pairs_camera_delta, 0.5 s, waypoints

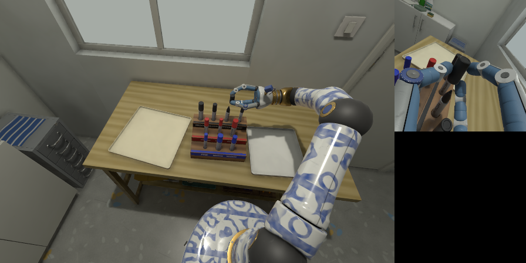R 148 -133 734, -100 3 9, 4 -76 65, 24, tips 0 -21 147, 16 10 146, -18 11 146. Base. Camera 751, 0 -61 -79

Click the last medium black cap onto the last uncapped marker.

position x=-5 y=+5 z=+16 rotation rx=-0.2 ry=-1.9 rz=+5.8 grip=-15 thumb thumb_x=+0 thumb_y=+6 thumb_z=-2 index index_x=-2 index_y=-3 index_z=-1 middle middle_x=+3 middle_y=-4 middle_z=-2 | base forward=+0 left=+0 turn_left=+0.0
